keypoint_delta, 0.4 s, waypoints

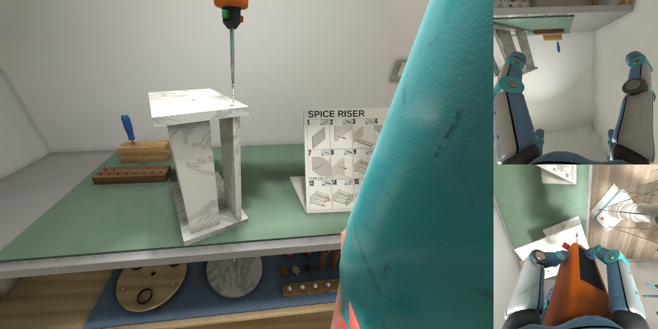R -24 -99 378, -2 100 0, -64 -1 -77, 35, tips 0 -23 122, 26 0 122, 0 26 123, -22 0 122. L -468 171 -191, -22 2 97, -73 66 -18, 126, tips 0 86 115, 86 0 115, 0 -86 115, -86 0 115. Base. Head -55 30. Camera 403, 0 50 87, 100 0 0

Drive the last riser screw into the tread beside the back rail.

R500480499491500489509501512t500537471i451500455m500452454r546500454 L500500499t500500500i500500500m500500500r500500501 B500500500
